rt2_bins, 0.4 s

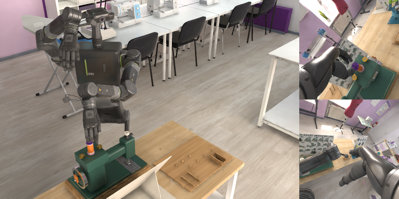R 504 7 667, 0 1 -100, 100 0 0, 96, tips 15 -12 123, 21 106 124, 4 106 125, -13 107 122, -28 104 102. L 675 84 369, 0 0 -100, -96 -27 0, 23, tips 15 -28 124, 23 -66 125, 6 -66 125, -10 -41 66, -21 -39 60. Base. Camera 1805 440 1280, -85 -5 -52, -6 100 -1

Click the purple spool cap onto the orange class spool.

0 128 128 128 128 128 128 0 128 128 128 128 128 128 128 128 128 128 128 128 128 128 128 128 128 130 128 128 128 193 128 128 128 128 128 128 128 128 128 128 128 128 128 128 128 128 128 128
